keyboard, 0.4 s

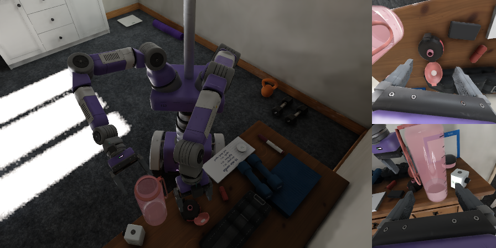R -172 744 358, 60 31 -74, -77 0 -63, 94. L 29 756 296, 9 97 -24, 93 0 37, 94. Camera 1691, 0 76 65, 100 0 0

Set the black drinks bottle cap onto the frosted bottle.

L> a12 f55 s2 x7
